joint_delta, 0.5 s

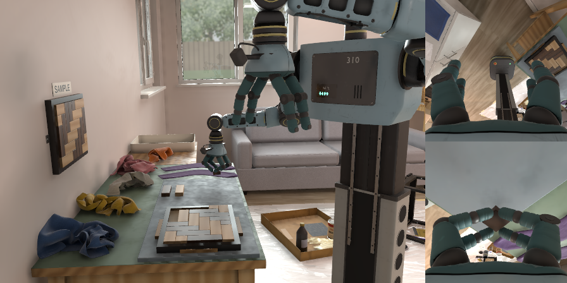R joints -49 18 61 101 50 -86 33, 68 -589 51, 0 0 -100, 13 -99 0, 6, tips 19 -11 109, 19 11 109, -19 12 109, -19 -12 109. L joints 103 19 -87 63 -82 102 -45, 560 108 396, 0 0 -100, 0 -100 0, 112, tips 19 66 131, 19 -66 131, -19 -66 131, -19 66 131. Torso joints 818. Camera 1074 537 491, -65 -74 -20, -75 66 -2

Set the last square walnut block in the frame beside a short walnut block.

R552586380558477466479494t500506496i500490492m500489492r500511492
